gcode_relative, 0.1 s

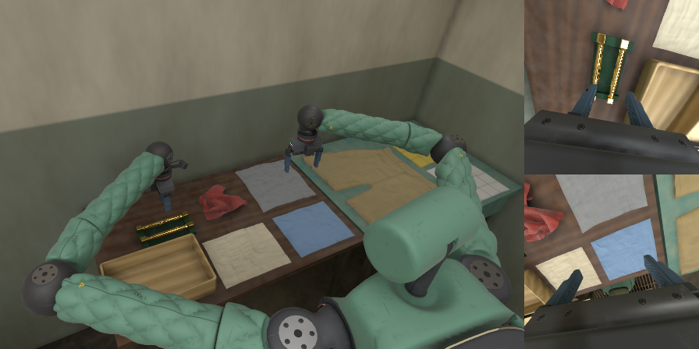R 734 -93 260, 0 0 -100, 0 -100 0, 110. L 779 410 161, 0 0 -100, -99 -14 0, 52. Camera -224 486 1073, 72 -32 -62, -35 -93 7

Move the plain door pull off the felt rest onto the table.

T2 G91 G1 X-2.2 Y0.4 Z-7.7
